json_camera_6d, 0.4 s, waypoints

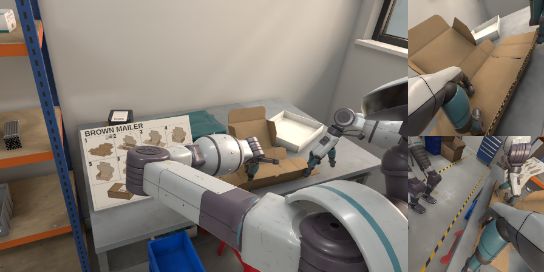R 521 148 1298, 10 82 56, -93 28 -25, 85, tips 22 -14 152, 22 129 153, 9 55 93. L 204 187 1285, -5 85 52, -15 51 -85, 25, tips 24 -27 134, 25 -89 135, 9 -54 92. Base. Camera 800, 6 -86 -51
{"right": {"position": [0.521, 0.148, 1.298], "rotation": [0.363, 0.490, -0.792, -0.926, 0.282, -0.250], "gripper": 0.085, "thumb": [0.022, -0.014, 0.152], "index": [0.022, 0.129, 0.153], "middle": [0.009, 0.055, 0.093]}, "left": {"position": [0.204, 0.187, 1.285], "rotation": [0.987, 0.120, -0.103, -0.150, 0.507, -0.849], "gripper": 0.025, "thumb": [0.024, -0.027, 0.134], "index": [0.025, -0.089, 0.135], "middle": [0.009, -0.054, 0.092]}, "base": [0.000, 0.000, 0.000]}

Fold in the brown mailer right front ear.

{"right": {"position": [0.499, 0.125, 1.320], "rotation": [0.358, 0.489, -0.796, -0.928, 0.281, -0.245], "gripper": 0.084, "thumb": [0.022, -0.014, 0.152], "index": [0.022, 0.129, 0.153], "middle": [0.009, 0.055, 0.093]}, "left": {"position": [0.203, 0.198, 1.290], "rotation": [0.986, 0.129, -0.106, -0.156, 0.488, -0.859], "gripper": 0.028, "thumb": [0.025, -0.027, 0.133], "index": [0.024, -0.097, 0.139], "middle": [0.009, -0.054, 0.093]}, "base": [0.000, 0.000, 0.000]}
